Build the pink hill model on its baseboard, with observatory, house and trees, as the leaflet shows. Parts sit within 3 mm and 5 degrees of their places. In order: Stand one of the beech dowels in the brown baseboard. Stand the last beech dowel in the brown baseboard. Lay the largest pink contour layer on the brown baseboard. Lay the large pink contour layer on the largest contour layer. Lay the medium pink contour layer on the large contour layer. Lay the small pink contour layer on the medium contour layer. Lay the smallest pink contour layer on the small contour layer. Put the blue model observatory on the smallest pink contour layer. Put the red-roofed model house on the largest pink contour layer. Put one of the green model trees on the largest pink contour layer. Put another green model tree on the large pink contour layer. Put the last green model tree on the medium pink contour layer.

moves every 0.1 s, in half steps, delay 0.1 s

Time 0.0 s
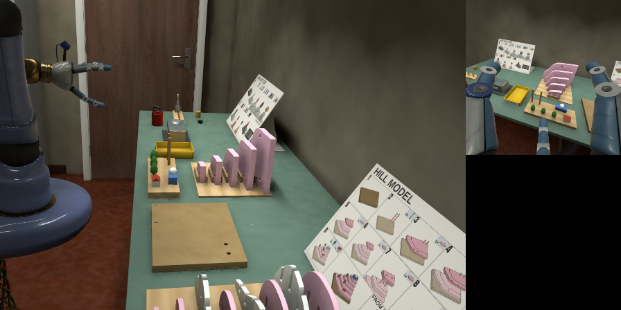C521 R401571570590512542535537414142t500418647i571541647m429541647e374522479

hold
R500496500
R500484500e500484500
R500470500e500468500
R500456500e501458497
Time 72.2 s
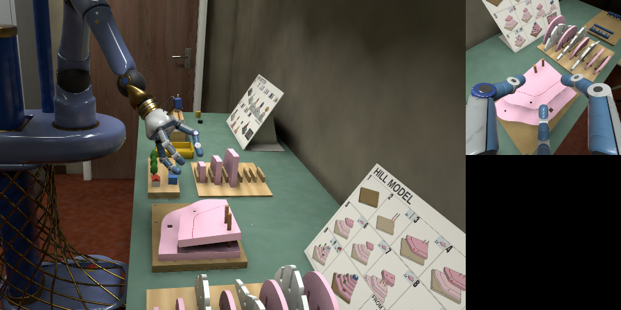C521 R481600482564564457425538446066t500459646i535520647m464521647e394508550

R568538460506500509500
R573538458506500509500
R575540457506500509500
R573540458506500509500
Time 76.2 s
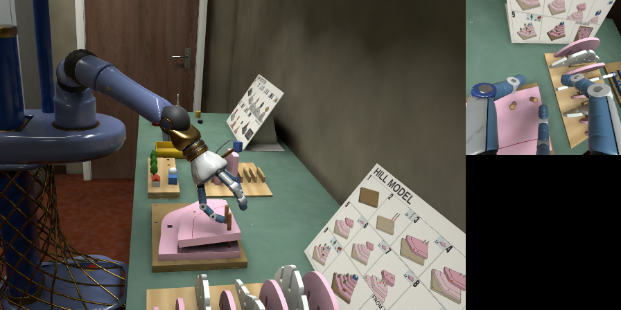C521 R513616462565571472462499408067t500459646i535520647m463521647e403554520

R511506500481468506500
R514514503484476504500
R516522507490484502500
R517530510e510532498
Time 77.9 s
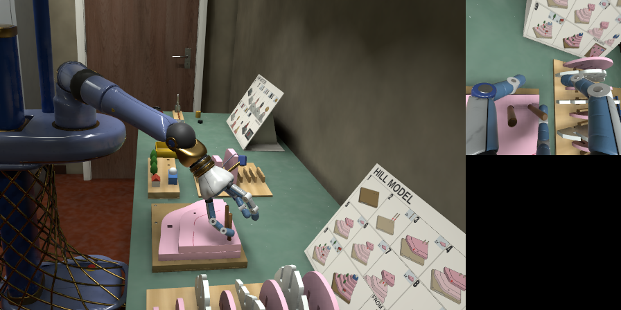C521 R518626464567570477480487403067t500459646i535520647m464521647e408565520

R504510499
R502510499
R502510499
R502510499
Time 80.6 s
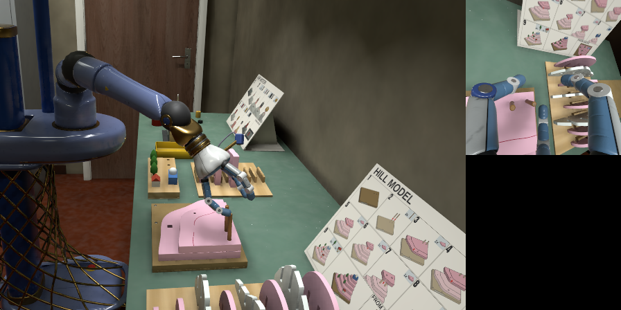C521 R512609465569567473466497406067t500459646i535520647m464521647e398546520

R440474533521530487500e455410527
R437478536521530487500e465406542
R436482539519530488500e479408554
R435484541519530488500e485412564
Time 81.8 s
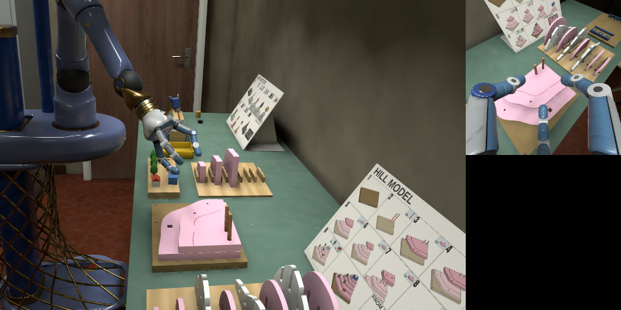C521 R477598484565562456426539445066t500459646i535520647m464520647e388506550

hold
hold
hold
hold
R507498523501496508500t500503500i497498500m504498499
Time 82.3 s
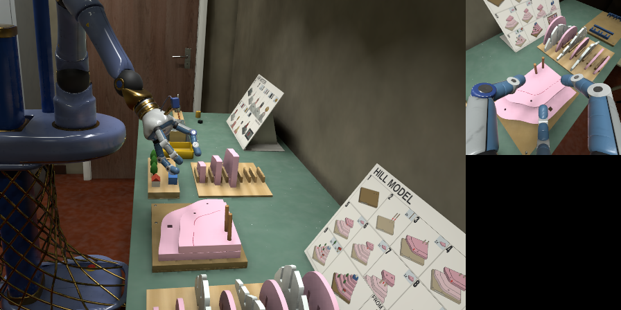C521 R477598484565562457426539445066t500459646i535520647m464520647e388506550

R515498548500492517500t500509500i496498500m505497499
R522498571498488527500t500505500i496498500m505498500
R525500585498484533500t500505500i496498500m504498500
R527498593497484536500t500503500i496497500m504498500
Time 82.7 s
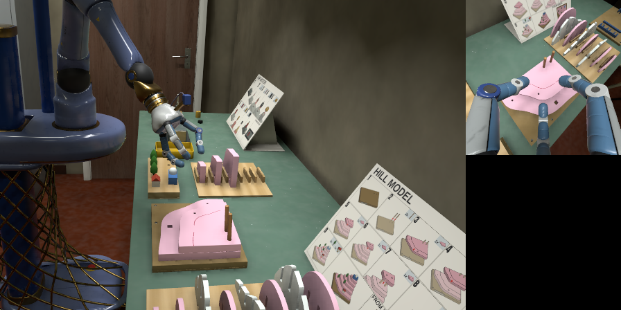C521 R481598498557572462426526438055t500466646i531518647m469518647e393503558

R526498591497484536500t500501500i499499500m501499500e529490546
R529498594497484536500t500506499i492495498m508495498e528496536
R529500594497484536500t500501500i498499500m502499500e530500531
R529504600494484535500t500504499i494497498m506497498e536504531
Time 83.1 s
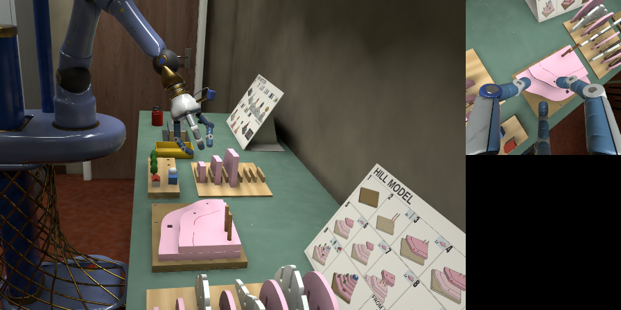C521 R487598517542584466430506429043t500470646i526515646m474515646e399501567

R532508606493484535500t500499501i501501501m499501501
R531512608489486532500
R530516607487488527500t500498501
R529520609486488523500
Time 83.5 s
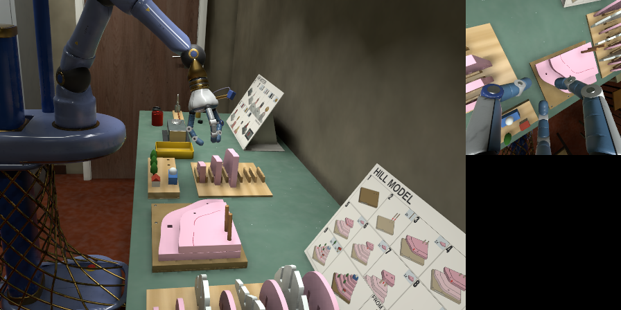C521 R493601540525589463439485422045t500469647i526515647m474515646e408503575

R529522609485488521500
R526526608483488517500i501500500e552526539
R524530607483488516500
R524532607481490512500
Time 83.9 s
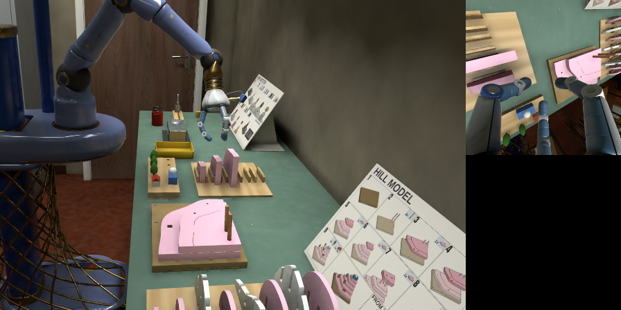C521 R499606562516588455449468420046t500469647i527515647m474515647e419508584

R524532607480490510500
R524534607478490509500
R524536607478490509500
R524536602480490508500e550562566
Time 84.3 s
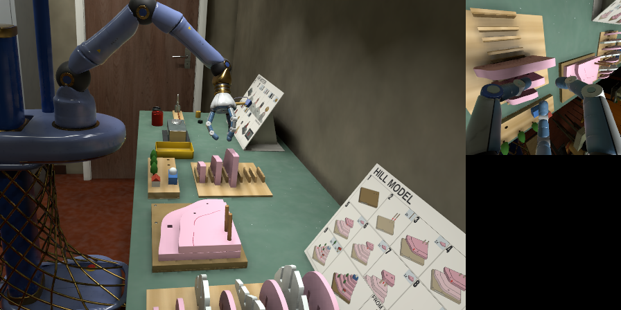C521 R504613584514581443457452423046t500469647i527515647m474515647e431518598

R520536593481490507500
R516534561485492506500
R511532528491496504500
R507520506496498500500
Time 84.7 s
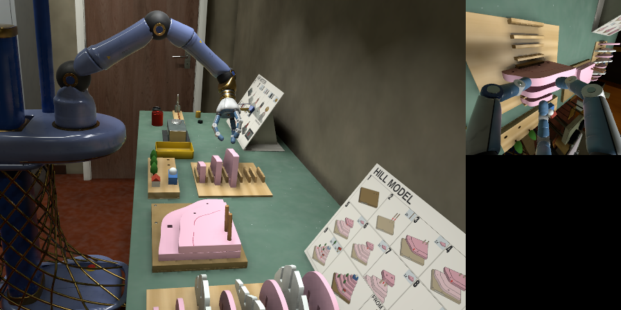C521 R508621598513575435464442427046t500469647i527515647m474515647e438529608

hold
hold
hold
hold
hold
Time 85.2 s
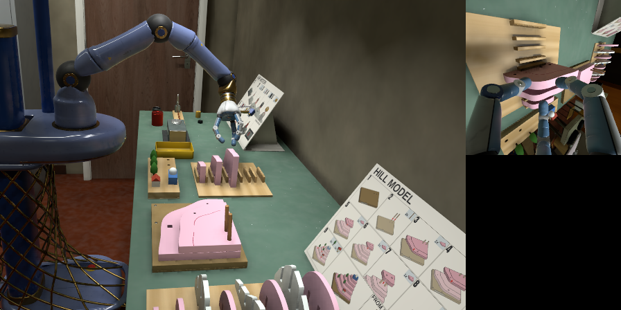C521 R508621598514574434464442427046t500469647i527515647m474515647e439530608

hold
R504514488501500502500
R506528476
R506536467
R506538465498500501500t500503500i497499500m502499500
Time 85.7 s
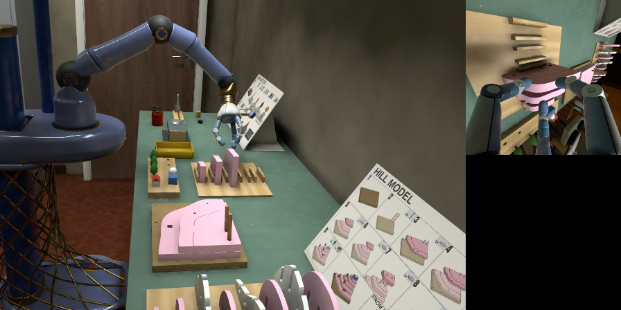C521 R509625594513575435464442427046t500469647i527515647m474515647e440532607

R507536469t500509500i492496500m507496500
R507528475501500502500t500513500i489494500m510494500
R503516486t500511500i490494500m510494500
Rt500504498i495497498m505497498
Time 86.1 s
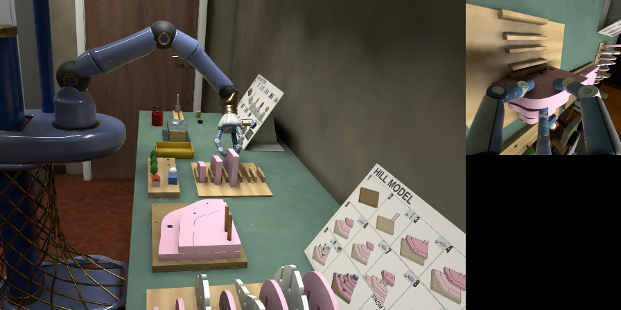C521 R510632588512575434465441427029t500479647i519511647m480512647e443536605

Rt500506496i491495495m510493494
Rt500510494i487494492m516489490
Rt500511495i487495493m516490491
Ri489498495m517489491
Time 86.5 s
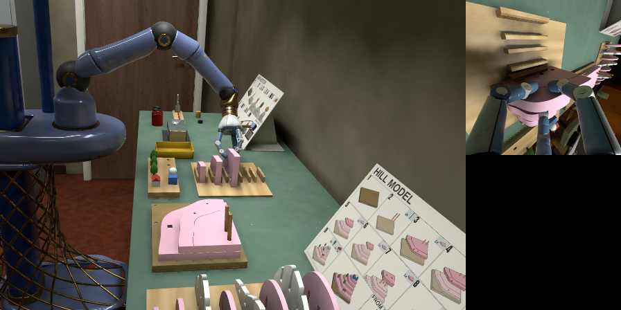C521 R510632588512575434465441427021t500482645i514505644m482511646e443536605

Rt500510496i491501497m516489492
Rm515488492
Rt500509496
Ri491502497
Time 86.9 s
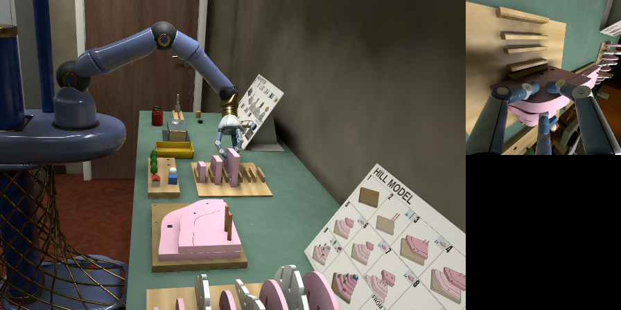C521 R510632588512575434465441427019t500484645i513506643m481512646e443536605

hold
Rm516487491
hold
Ri491503497m516486490
R500496500
R500476500i491504497
R500452496501500497500i490496495m517490492e486470486
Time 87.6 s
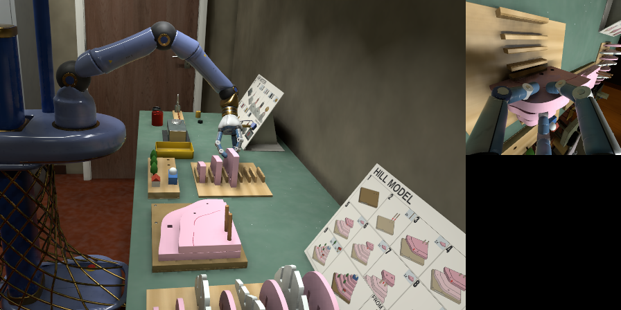C521 R510630588512575434465441427019t500484645i513506643m480511646e442535605

R501438471506500493500e476452467
R504436445514502488500
R504448419522504480500
R504460402527504476500i491501496m517488490
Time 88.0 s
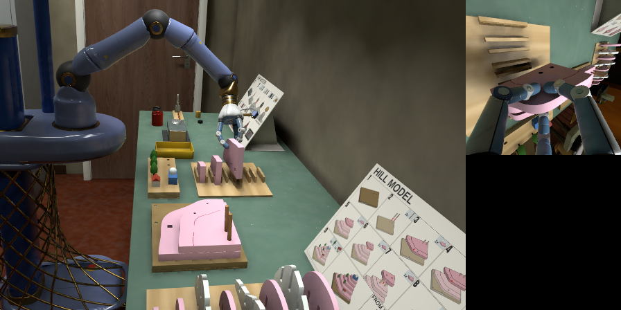C521 R511618578518579441459452423017t500486644i512502642m481512647e435523596

R506466392529504475500
R505466390528504474500
R503468389527506472500i491503497m516488491e449464426
R498470389526506472500e449470426
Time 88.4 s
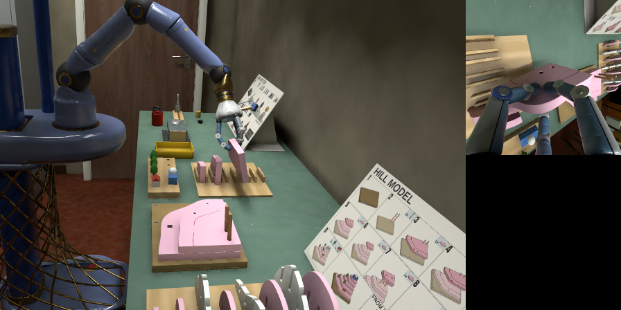C521 R512612556532584457449477417016t500486644i512502642m481512646e424513581

R494474388523506471500e452476435
R490476390520506468500e454480445
R484478390516508465500i490504497e455484453
R479480390514510464500e464490463
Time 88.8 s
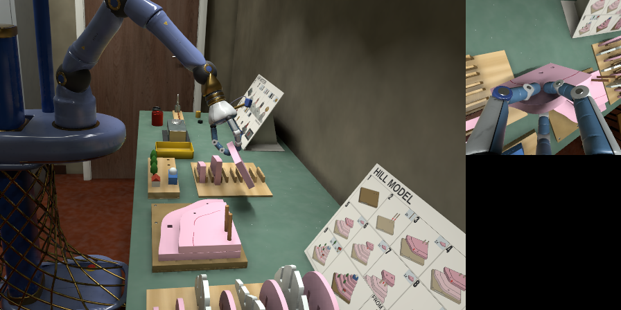C521 R510606533549580466442501418016t500486644i511502642m481512646e414509569

R476484391512510465500e478492483
R472488393509512464500
R469488396504512462500t500505498i490505497m517487491
R465490398502514462500
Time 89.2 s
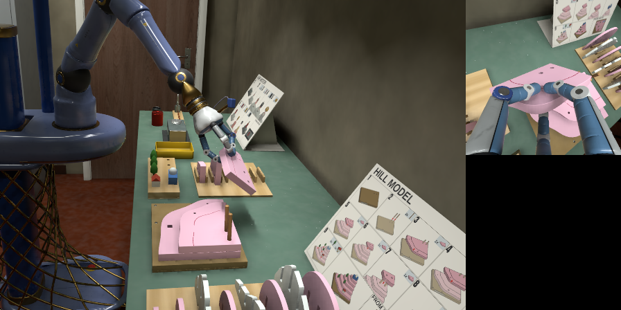C521 R504603510566567466439522424016t500486644i511503642m480512647e411508566

R465490398500514463500
R466492399498516464500
R464492400498516464500e511526463
R468496409499514466500t500505497i493498496m519490490e511532459
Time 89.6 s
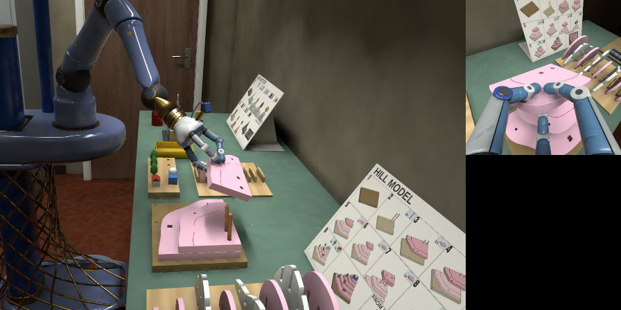C521 R497601489577548458438538431016t500487644i510504642m479511647e413512560

R477510432500510474500
R485522458500506483500
R493518483i492501497m517489491
hold
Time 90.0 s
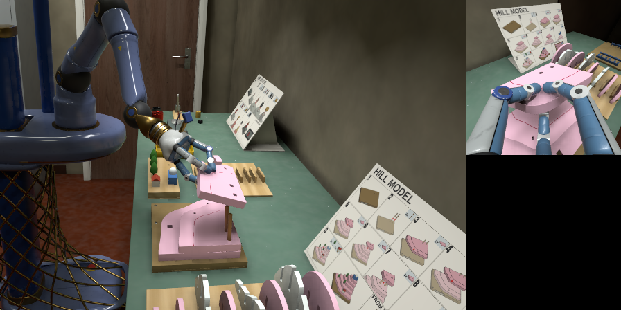C521 R493603479581538454441546434016t500487643i511501642m481512646e415518553

Rm515488492
hold
hold
Ri491503497
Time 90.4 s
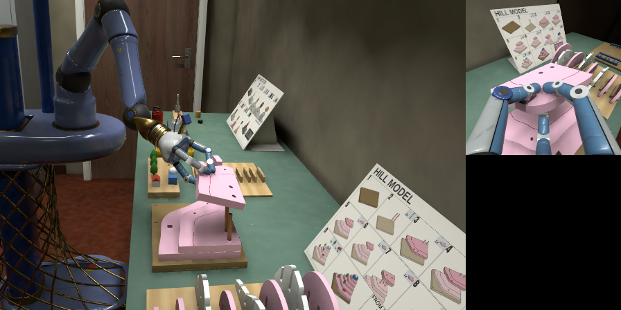C521 R493603479581538454441546434016t500486643i511501642m480512646e415518553

hold
hold
R501512502503502497500m516487491
R501524502506504493500
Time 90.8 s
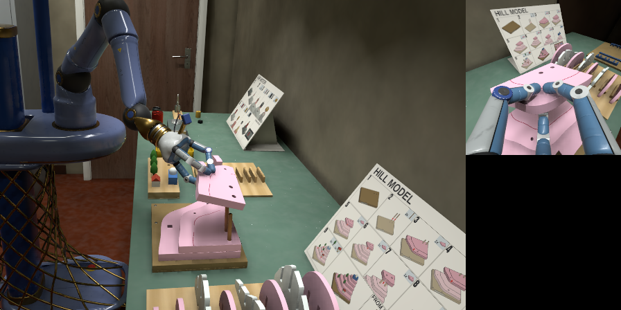C521 R493604479581537454441547434016t500486643i511502642m480511647e415518552

R500530500505504491500
R498526501505502491500
R498514501
R498506501t500506497i491504497
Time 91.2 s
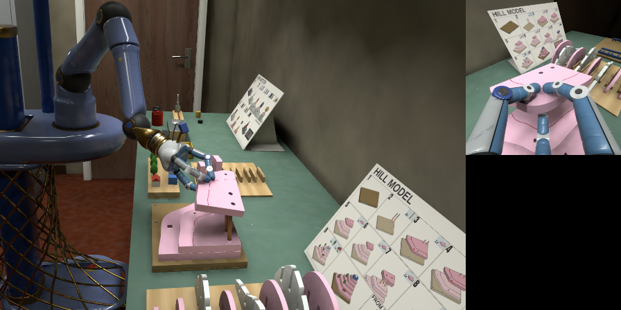C521 R493609479582535454442552437016t500486643i510502642m480511647e417522550

hold
R500500500
hold
hold
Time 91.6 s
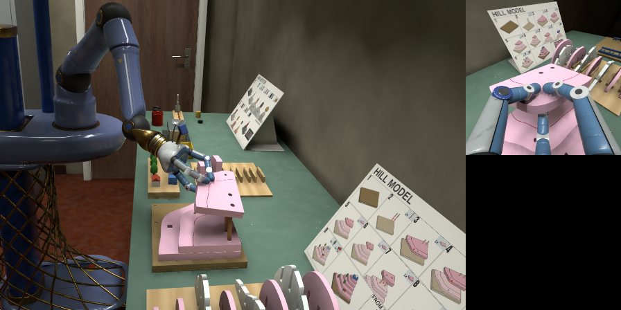C521 R493609479582535454442552437016t500487643i510502642m479511647e417522550

hold
R500502500
R501504497
R501508497
R500508500
R500508500
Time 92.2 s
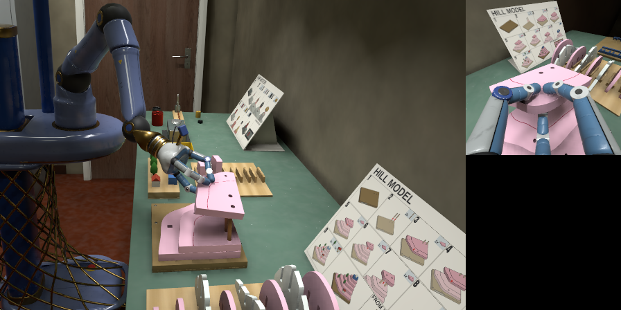C521 R493611479582535454442552437016t500487643i510502642m479511647e417523549

R500508500499500498500
R497512503497500493500
R493516505493500488500i491505497m516487491
R493518505490500487500
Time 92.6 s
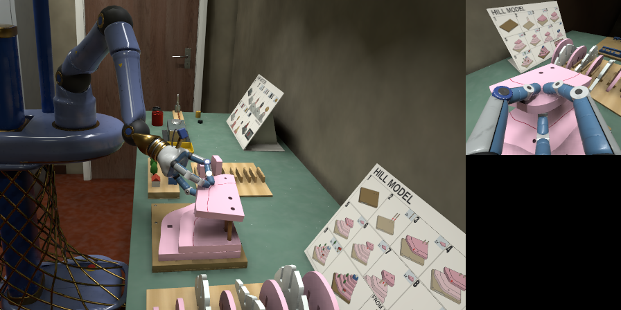C521 R493613479583531453444553436016t500487643i510502642m479511647e419526548

R494518502490500487500
R494520502490500485500t500505498i494499497m520491491
R494524502489500483500
R499524503490500487500
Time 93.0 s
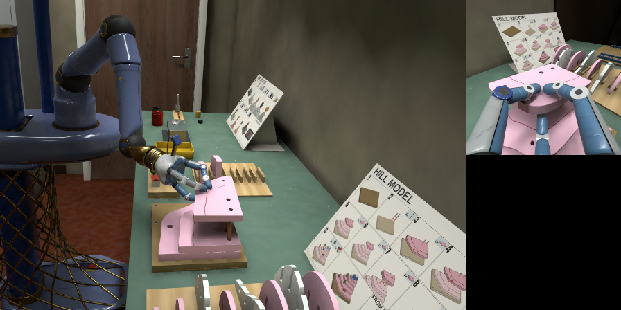C521 R492617480585519451449553432015t500487643i510502641m479511647e422533544

R503522501493500492500
R504518500i492502497m516489491e514522498
R504514499
R504508500500502500500
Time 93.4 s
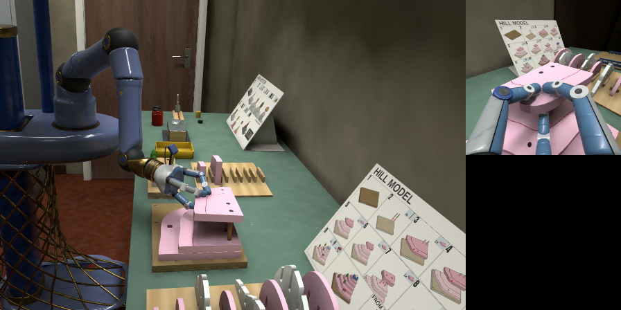C521 R492621480586513451452553430015t500487643i511501641m480512647e425539542

Rm516488491
hold
hold
hold
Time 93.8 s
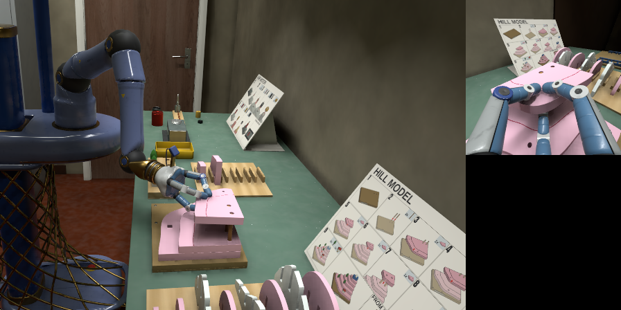C521 R493621480586513450451553430015t500487643i510501641m480512647e425539542

R501506497505500502500t500511494i485499493m523483486
R503514497509500505500t500515492i481497489m527481482
R505516496510500504500t500516491i480497488m529480480
R505514496510500503500t500511494i486498493m523484487
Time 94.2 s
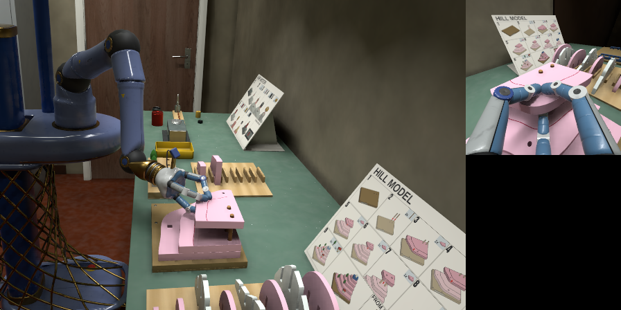C521 R493624479585517451450555433012t500489643i508499640m480512647e425539542

R503508497505500502500t500503499i496501499m508493497
Rt500498500i502502501m499499500
Rt500498500i503502501m499499500
Rt500497500i503502501m498500500
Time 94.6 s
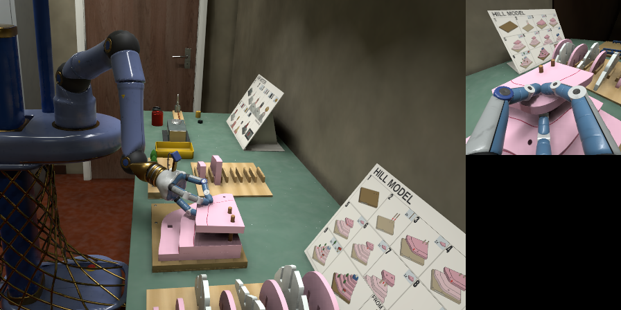C521 R494625479585519451450556434016t500487643i509499641m478513648e425540542

Rt500497500i503502500m499500499
Rt500492501i508506502m496502499
Rt500485502i514512504m491505499
Rt500480503i519515505m487507500
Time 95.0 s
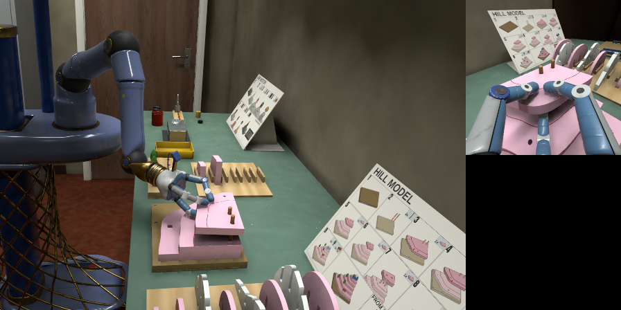C521 R494625479585519451450556434031t500478644i517505643m474515647e425540542

Rt500482502i518514503m488507500
Rt500488501i512510502
R498502501i507506501m493504500
hold
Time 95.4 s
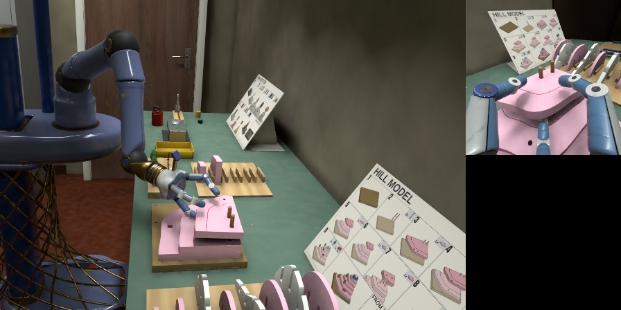C521 R494625479585519451450556434064t500460646i534519646m465520647e424539542

Rm494504499
Rm494504499
R500506500504500505500
R502506499506500510500
R505508496509500516500m494504499
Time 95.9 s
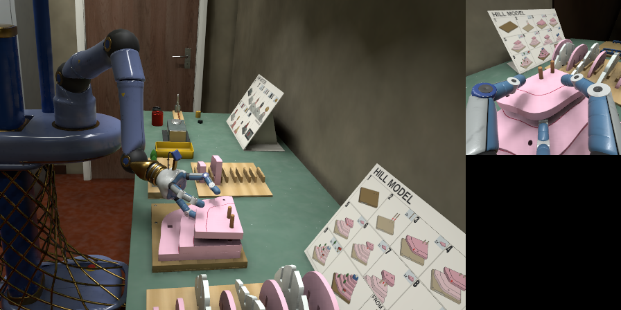C521 R494625479585522452448556435066t500459646i535520647m464521646e424538542

R507508495511500522500m493504500
R507506495514502524500m492505500
R505504496515502526500
R500506500514500524500m491506501
